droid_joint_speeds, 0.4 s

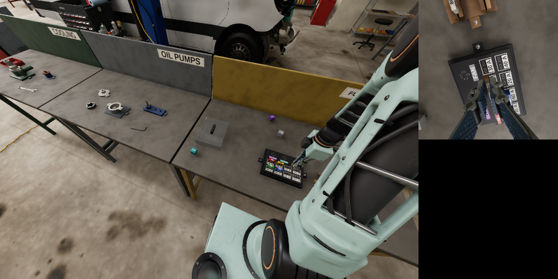R joints -6 25 -23 123 16 35 61, 412 -94 89, 0 -1 -100, -100 -2 0, 8. Torso joints 431. Base. Camera -13 165 677, 53 23 -81, 40 -92 0

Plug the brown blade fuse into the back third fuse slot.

[-0.08, 0.03, 0.02, 0.02, 0.01, -0.05, 0.09, 1.00, 0.000, 0.000, 0.000, 0.000]
